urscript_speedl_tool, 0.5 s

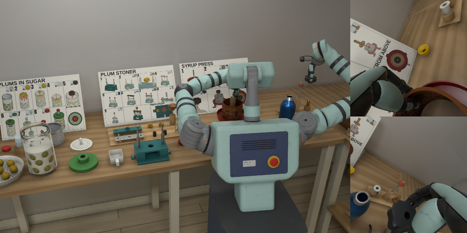R 666 707 1680, 0 100 -1, 26 1 97, 46, tips 13 9 104, 18 68 105, 3 68 105. L 318 887 1776, -5 99 -15, -34 -16 -93, 0, tips 12 -32 105, 18 -44 106, 4 -44 106. Base. Camera 1011, 0 48 88, 100 0 0

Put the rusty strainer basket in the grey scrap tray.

speedl(in_tool([0.000, 0.000, 0.000, 0.00, 0.00, 0.00]), a=5) # right
rq_move(156) # right
set_thumb([0.000, 0.000, 0.000]) # right
set_index([0.000, 0.000, 0.000]) # right
set_middle([0.000, 0.000, 0.000]) # right
speedl(in_tool([-0.001, 0.015, -0.095, 0.00, 0.00, 0.00]), a=5) # left
rq_move(255) # left
set_thumb([0.008, -0.059, -0.032]) # left
set_index([-0.006, 0.039, -0.018]) # left
set_middle([0.000, 0.017, -0.010]) # left
set_base([0.000, 0.000, 0.000])
